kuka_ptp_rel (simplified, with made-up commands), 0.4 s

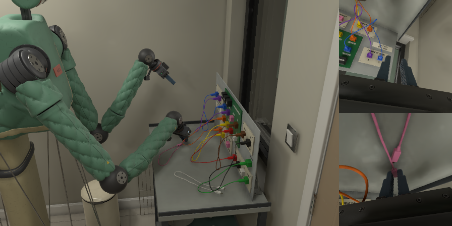R joints 31 10 -56 91 28 -67 5, 736 184 29, 34 42 -84, -78 62 0, 11. L joints 15 -5 7 134 -10 -105 -2, 682 302 336, 65 14 -74, -21 98 0, 24. Torso joints 914. Base. Camera 501 -1434 983, 8 90 -44, 99 -10 -2

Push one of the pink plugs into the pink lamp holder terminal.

R: PTP_REL {A1 -0.37, A2 0.54, A3 4.28, A4 6.22, A5 -6.71, A6 -8.30, A7 12.10}
R: GRIP(0.5)
